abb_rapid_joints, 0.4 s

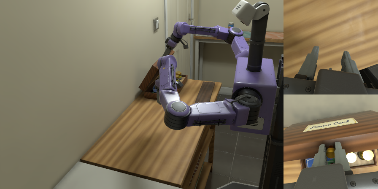R joints 141 67 55 97 -60 -87 54, 583 -394 1046, 51 -2 -86, -4 -100 0, 20. L joints 95 36 104 109 -46 -119 76, 465 72 971, 13 -10 -99, -61 -80 0, 49. Torso joints 648. Base. Camera 104 1284 1642, 33 -83 -45, -94 -34 -7
T_ROB_R: MoveAbsJ [140.9,67.2,54.6,96.6,-59.6,-87.1,54.0], vmax, fine, tool0;
T_ROB_R: g_MoveTo 19.7;
T_ROB_L: MoveAbsJ [94.6,36.5,103.8,108.8,-46.3,-119.1,76.0], vmax, fine, tool0;
T_ROB_L: g_MoveTo 48.9;
Set_torso [647.6];
Set_base [0.0,0.0,0.0];

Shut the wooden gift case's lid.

T_ROB_R: MoveAbsJ [145.3,77.4,52.3,108.8,-63.3,-90.9,59.0], vmax, fine, tool0;
T_ROB_R: g_MoveTo 13.6;
T_ROB_L: MoveAbsJ [94.7,36.5,103.8,109.1,-46.3,-119.1,76.2], vmax, fine, tool0;
Set_base [-0.1,0.0,0.0];
